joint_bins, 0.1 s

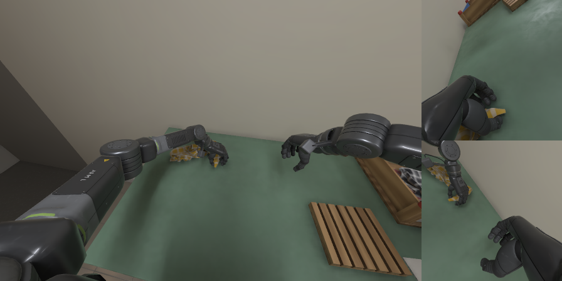R joints 110 55 -112 118 72 -52 46, 460 -176 233, 0 0 -100, 91 42 0, 41, tips 15 19 125, 21 75 125, 4 75 126, -13 76 121, -28 77 109. L joints 69 21 -88 50 110 -49 -58, 581 88 15, 0 1 -100, -31 95 1, 32, tips 15 -21 125, 21 -68 125, 4 -67 125, -13 -63 122, -28 -65 109. Torso joints 393. Base. Head 12 42. Camera 74 17 632, 73 16 -67, 21 -98 0

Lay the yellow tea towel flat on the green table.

128 128 128 128 128 128 128 110 128 128 128 128 128 128 128 128 128 128 128 128 128 128 128 128 128 128 129 128 128 129 57 128 128 128 128 129 128 128 129 128 128 130 128 129 129 128 128 128 128 128 128 128
